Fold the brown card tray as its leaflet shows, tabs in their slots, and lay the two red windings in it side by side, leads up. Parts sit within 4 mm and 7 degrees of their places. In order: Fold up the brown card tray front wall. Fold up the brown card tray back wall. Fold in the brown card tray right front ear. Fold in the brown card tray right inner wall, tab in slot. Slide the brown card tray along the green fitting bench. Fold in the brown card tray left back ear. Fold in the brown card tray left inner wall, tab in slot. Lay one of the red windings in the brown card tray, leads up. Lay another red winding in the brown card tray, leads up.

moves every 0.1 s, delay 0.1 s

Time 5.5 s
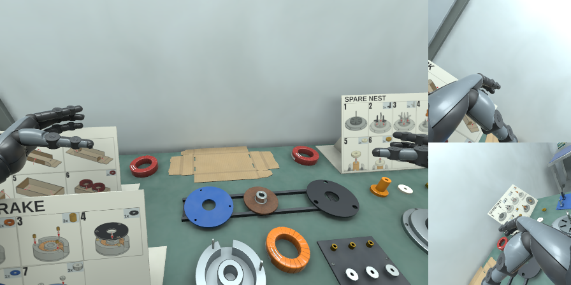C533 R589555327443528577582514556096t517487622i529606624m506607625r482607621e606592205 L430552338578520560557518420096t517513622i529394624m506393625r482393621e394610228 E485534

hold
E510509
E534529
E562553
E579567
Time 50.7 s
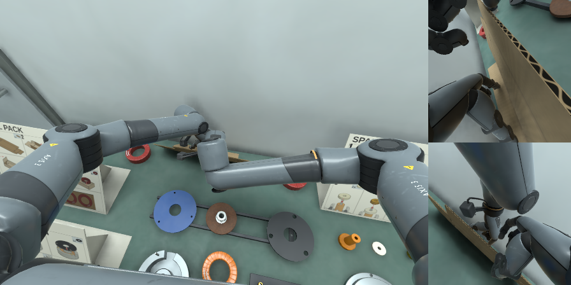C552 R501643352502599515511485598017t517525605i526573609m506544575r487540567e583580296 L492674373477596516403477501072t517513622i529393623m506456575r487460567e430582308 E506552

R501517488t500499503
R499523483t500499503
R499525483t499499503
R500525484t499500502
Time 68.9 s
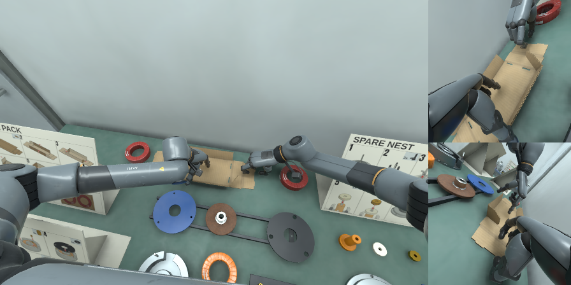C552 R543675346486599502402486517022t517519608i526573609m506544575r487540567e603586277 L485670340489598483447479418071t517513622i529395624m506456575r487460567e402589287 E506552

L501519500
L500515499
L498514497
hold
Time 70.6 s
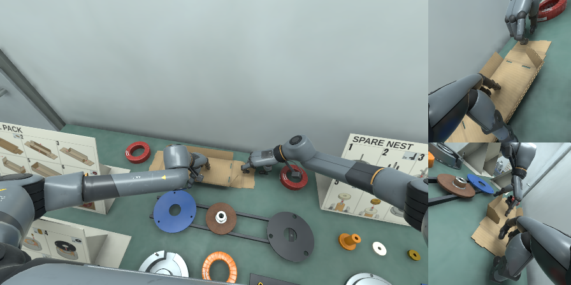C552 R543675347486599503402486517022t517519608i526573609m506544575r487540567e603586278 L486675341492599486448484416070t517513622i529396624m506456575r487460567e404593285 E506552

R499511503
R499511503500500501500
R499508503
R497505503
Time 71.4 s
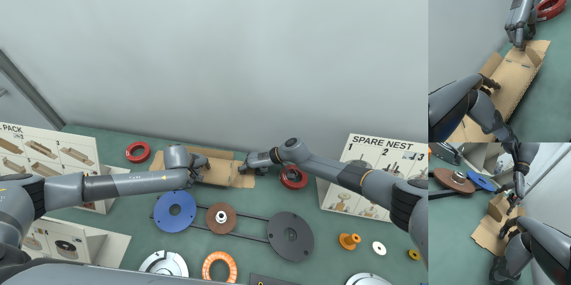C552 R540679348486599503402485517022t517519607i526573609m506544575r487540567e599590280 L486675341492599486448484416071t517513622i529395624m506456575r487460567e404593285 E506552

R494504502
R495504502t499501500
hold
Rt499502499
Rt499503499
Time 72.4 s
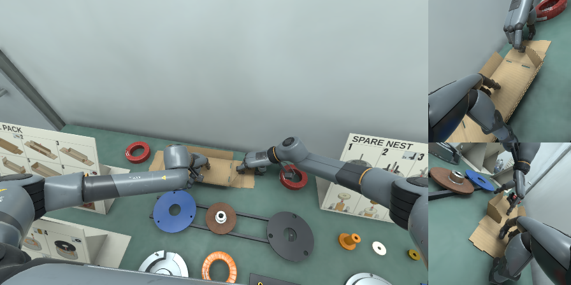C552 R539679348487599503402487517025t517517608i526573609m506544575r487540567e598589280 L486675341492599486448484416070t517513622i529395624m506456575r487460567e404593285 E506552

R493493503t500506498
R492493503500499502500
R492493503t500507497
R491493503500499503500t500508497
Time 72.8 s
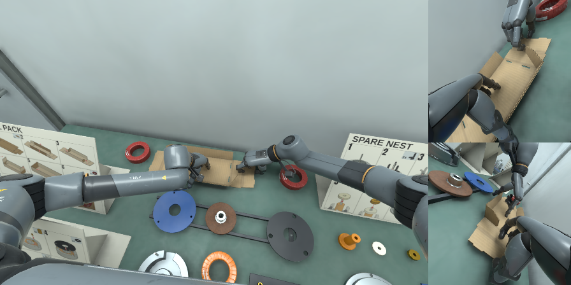C552 R538676348486599503403486517025t517516609i526573609m506544575r487540567e599587280 L486675342492599486449484416070t517513622i529395624m506456575r487460567e403594285 E506552

R490494503500499503500 L500511499i501494497
R489496503500499501500t500509497
R488497503499499498500 L499511499
R486499504498499494500t500509498
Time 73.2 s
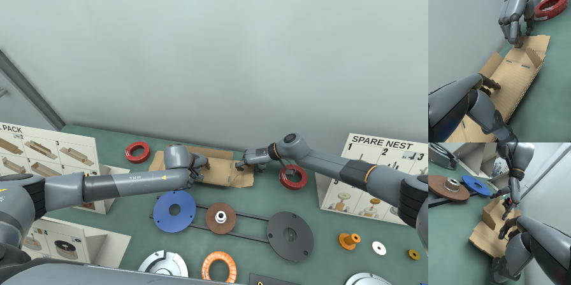C552 R537673349485599504403484517024t517517607i526573609m506544575r487540567e600586280 L486675342492599486449484416070t517513622i529396624m506456575r487460567e403594285 E506552

R485500504497499490500 L498511499
R484502503497499488500t500508499
R486505503497500486500
R489506503497500486500
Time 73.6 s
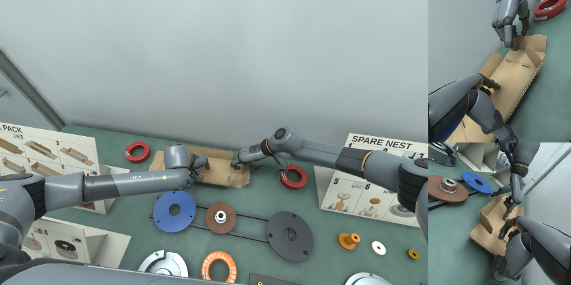C552 R533671350498600501401498517021t517521605i526573609m506544575r487540567e598579287 L486675342492599486448484416071t517513622i529395624m506456575r487460567e404594286 E506552

R492507503498499488500t500504501 Li501494497
R496507502498499492500t500502502
R499506501499500497500t500500503 Li501494497
R501506501t500499504 L499511500i501494497
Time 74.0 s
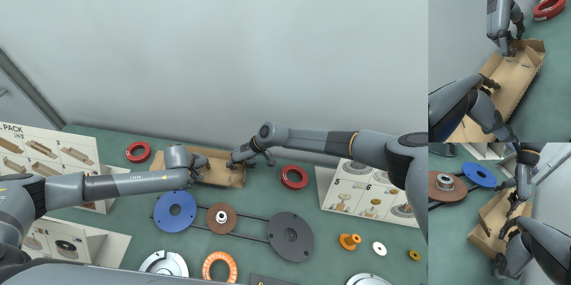C552 R531671350515599498403515516017t517525604i526573609m506544575r487540567e592573294 L487675341492599486448484416071t517513622i529394623m506456575r487460567e404593285 E506552

Rt500497505 Li501494497
R502507501t500496505 Li501493497
Rt500496505 Li501493496
Rt500496504
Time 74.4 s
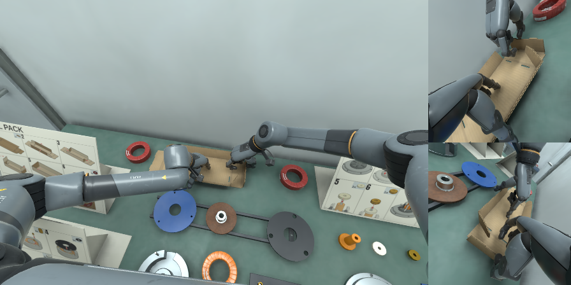C552 R531671350516599498403516517019t518523606i526573609m506544575r487540567e592572295 L486675342492599486448484416071t517513622i529394623m506456575r487460567e404594286 E506552

hold
R500509501t499498503
hold
Li501493496
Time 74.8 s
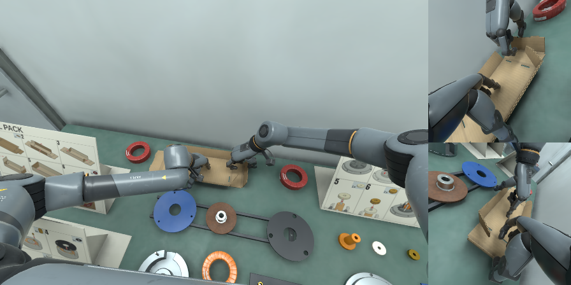C552 R531670350516599498403516517024t518518609i526573609m506544575r487540567e592572295 L486675342492599486448484416071t517513622i529394623m506456575r487460567e404594286 E506552

Rt499502501
Rt499504500
Rt500505500
Rt500506499 Li501492496
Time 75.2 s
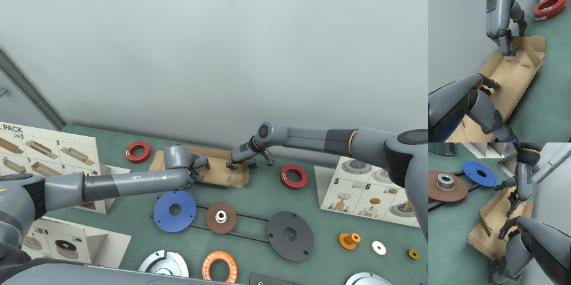C552 R531671350516599498403516517027t517515610i526573609m506544575r487540567e592572295 L486675342492599486448484416071t517513622i529394623m506456575r487460567e404594286 E506552

Rt500507499 Li501492496
Rt500508499 Li501492496
Rt500508499 Li501492496
Rt500508500 Li501492496
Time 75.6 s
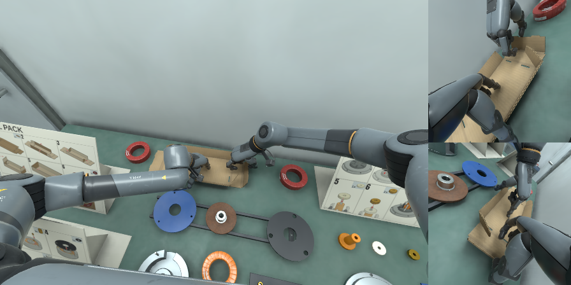C552 R531671350516599498403516517025t517517608i526573609m506544575r487540567e592572295 L486675342492599486448484416071t517513622i529394623m506456575r487460567e404594286 E506552

Li501492496
Rt500507501 Li501491496
hold
hold
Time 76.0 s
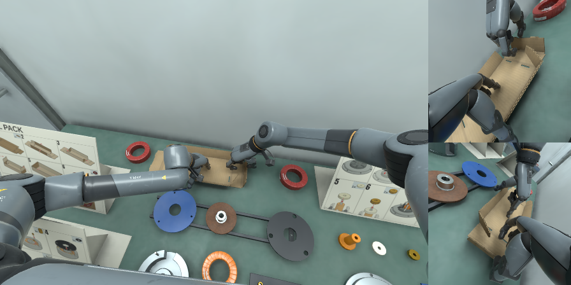C552 R531671350516599498403516517021t517521606i526573609m506544575r487540567e592572295 L486675342492599486448484416071t517513622i529393623m506456575r487460567e404594286 E506552

Rt500503502
Rt500502502 Li501493496
Rt500500503 Li501494496
hold
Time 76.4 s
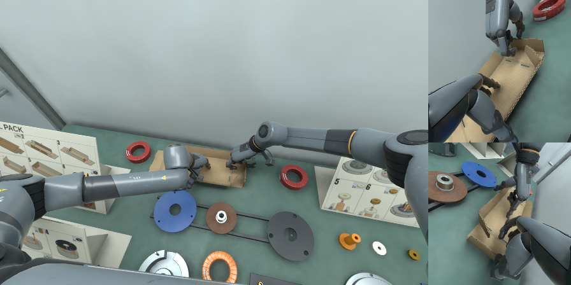C552 R531671350516599498403516517018t517523606i526573609m506544575r487540567e592572295 L486675341492599486448484416072t517513622i529392623m506456575r487460567e404594286 E506552

R502507501t500496503i500503500 Li501494497
R504505501499500501500t500492507i501508504
R506501500500500503500t500483513i501513511
R509499499501500509500t500480515i501513515 Li501493496
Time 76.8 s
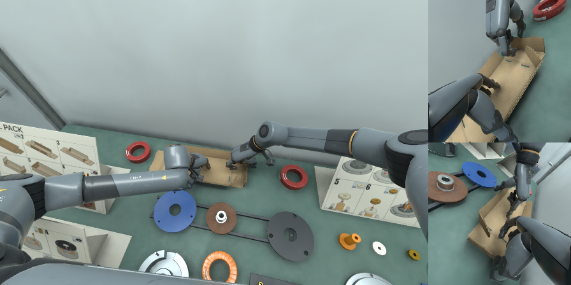C552 R531670350516599498403516517024t517519609i527576610m506544575r487540567e592572295 L486675341492599486448484416071t517513622i529393623m506456575r487460567e404594285 E506552

R513498500502500515500
R516500500502500516500t500496504 Li501492496
R516503500502500516500i500500501 Li501492496
R511507501502500516500 Li501492496
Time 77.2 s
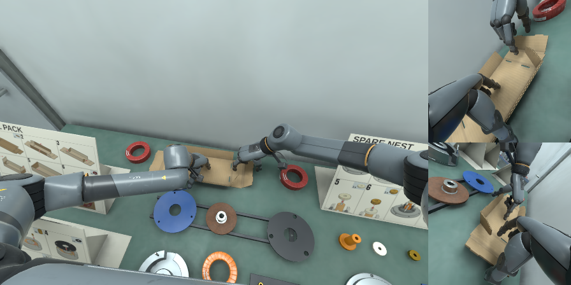C552 R535669349499600501401498517050t517500624i527589625m506544575r487540567e600578286 L486675341492599486448484416071t517513622i529394623m506456575r487460567e404593285 E506552

R504511502502500515500 Li501492496
R497512503502500512500 Li501491496
R493510504502501509500 Li501491495
R487505504501501506500
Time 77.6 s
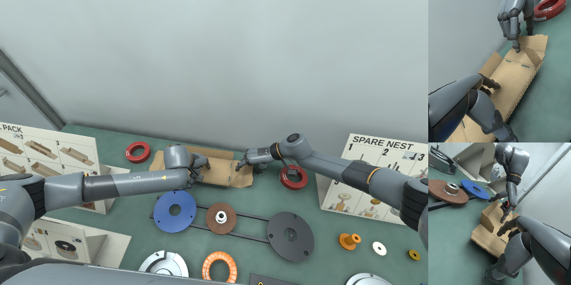C552 R537672348478597504404477516048t517502624i527590625m506544575r487540567e601588278 L486675341492599486448484416072t517513622i529393623m506456575r487460567e404593285 E506552

R484502504500500502500 Li501495497
R484501505
R486501505t500501500
R488501504 Li501495497
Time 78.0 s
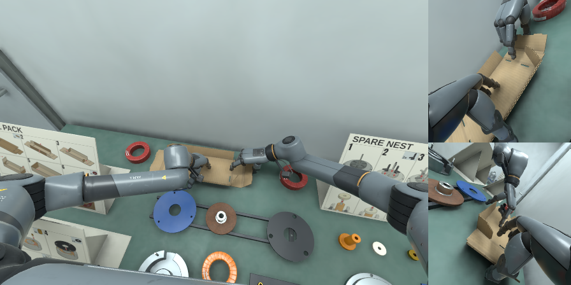C552 R531673349473596505405472516049t517501624i527589625m506544575r487540567e598591279 L486675341492599486448484416073t517513622i529391622m506456575r487460567e404593285 E506552

R490501504 Li500496497
R493501503t500502500
R496499503
R497496502499500499500 L498510499i500496498
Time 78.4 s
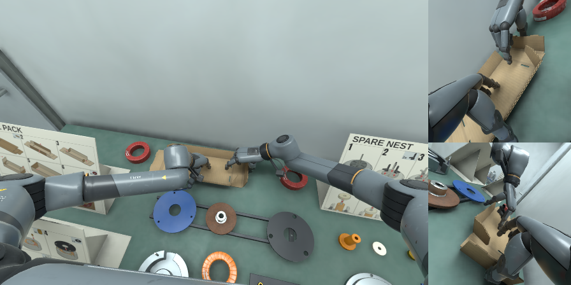C552 R527672350473596505405473516051t517499623i527589625m506544575r487540567e596591280 L486675341492599486448484416072t517513622i529392623m506456575r487460567e404593285 E506552

R497494502499500498500t500506500
R495491503499500497500
R493489503499500496500t500507500
R489489504499500495500t500507501 Li500496498
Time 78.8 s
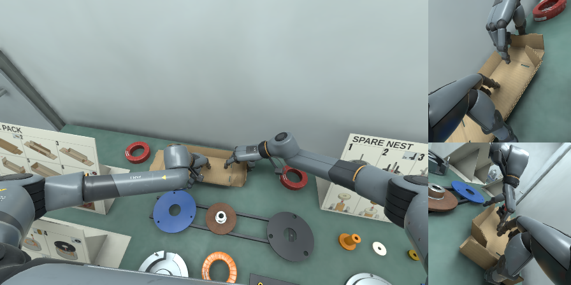C552 R525670350476597504404476517051t517499623i527589625m506544575r487540567e597588282 L486675341492599486448484416072t517513622i529392623m506456575r487460567e404593285 E506552

R486490504499500494500t500507501
R483491505499500493500t500508501 Li500497498
R482494505499499493500
R482498505498499494500t500509501 L498510499496500503500
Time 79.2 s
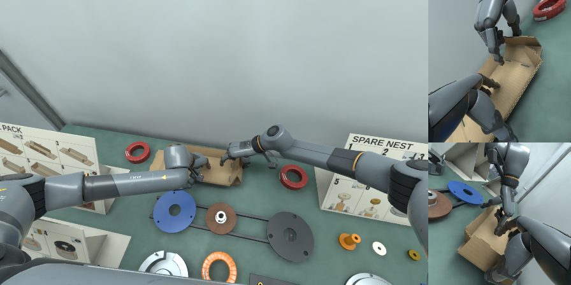C552 R520665351485599503403485517051t517500623i527589625m506544575r487540567e596582287 L486675341492599486448484416072t517513622i529392623m506456575r487460567e404593285 E506552

R485501504499500496500t500510501
R491502503
R499503502t500511501
R510499500500500503500 Li500498498
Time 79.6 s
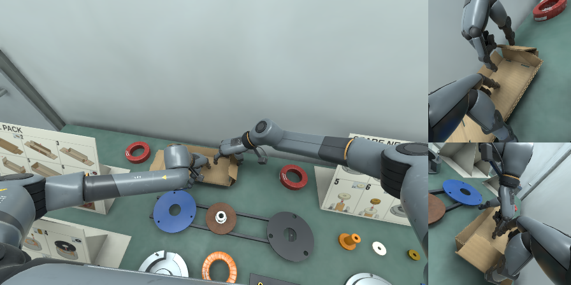C552 R515663352492600502402492517050t517501623i527589625m506544575r487540567e592578292 L486675341492599486448483416072t517513622i529392623m506456575r487460567e404594285 E506552

R519492498500500505500t500509501
R522483498500500507500
R520475499501500509500t500503500
R510470500501500510500t500500499
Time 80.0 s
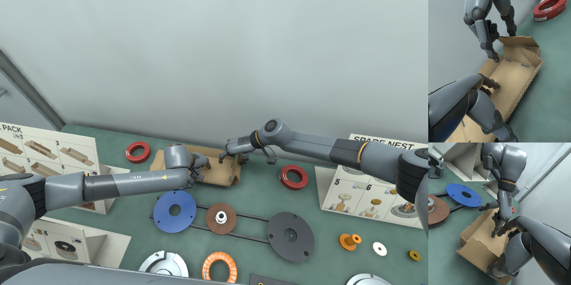C552 R521659351486599503403486517041t517509624i527589625m506544575r487540567e599577287 L487675341492599486448484416072t517513622i529393623m506456575r487460567e404593285 E506552

R500469502501500511500t500495499
R496480503t500493500
Rt500494500
hold
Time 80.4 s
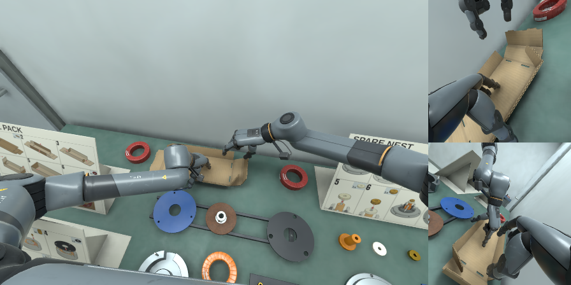C552 R523646351474596505405473517044t517506624i527589625m506544575r487540567e605576282 L486675341492599486448484416072t517513622i529392623m506456575r487460567e404593285 E506552

hold
R501501502500500501500
hold
Rt500499500i500501500
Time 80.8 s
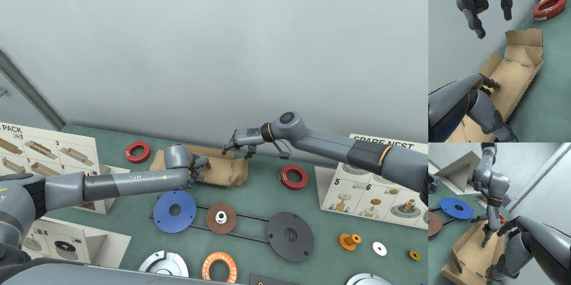C552 R523646351473596505405473516047t516503624i527589625m506544575r487540567e605576282 L487675341492599486448484416072t517513622i529393623m506456575r487460567e404593285 E506552

Rt500496500i500505500
Rt500490500i501510500
Rt500487499i501513499
Rt501489498i501508499
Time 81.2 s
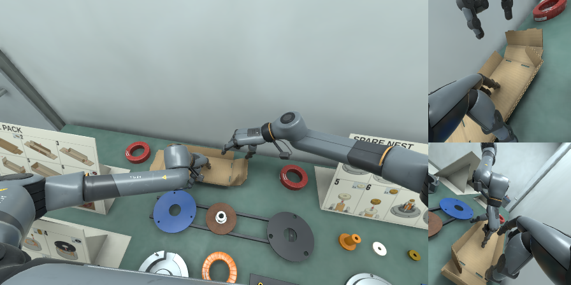C552 R523646351473596505405472517055t516498624i528595625m506544575r487540567e605576282 L486675341492599486448484416072t517513622i529393623m506456575r487460567e404593285 E506552

Ri501505499
hold
hold
Rt500499500
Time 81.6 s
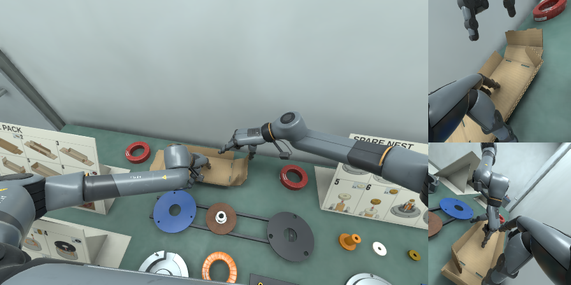C552 R523646351473596505405472517070t517488622i529605624m506544575r487540567e605576282 L486675341492599486448484416072t517513622i529393623m506456575r487460567e404593285 E506552

hold
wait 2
Re499495504
R500502501e500485507
Re499479510
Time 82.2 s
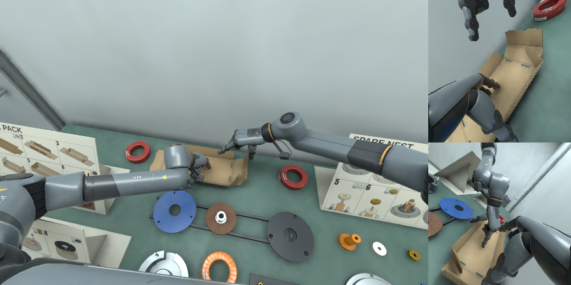C552 R523646351473596505405472517071t517487622i529605624m506544575r487540567e605575283 L486675341492599486448484416072t517513622i529393623m506456575r487460567e404594285 E506552

Re498478511
R502501503e497477511
Re496478510
Re495478509
